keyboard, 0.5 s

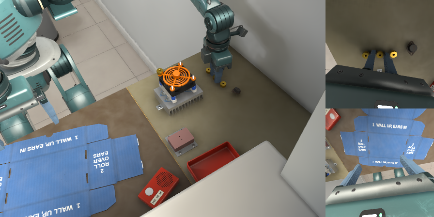R -342 471 330, 0 100 0, -87 0 -49, 110. L 101 658 630, 0 100 -1, 26 -1 -97, 25. Base. Camera 1459, -8 79 61, 99 10 0

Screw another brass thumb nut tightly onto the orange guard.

L> r9 x10
